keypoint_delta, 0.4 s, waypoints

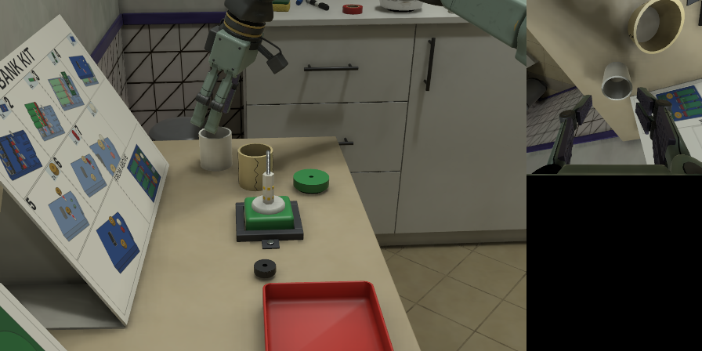R -82 377 995, -32 94 12, -34 0 -94, 71. Camera 474, 0 45 89, 100 1 0

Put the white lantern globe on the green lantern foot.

R502547494
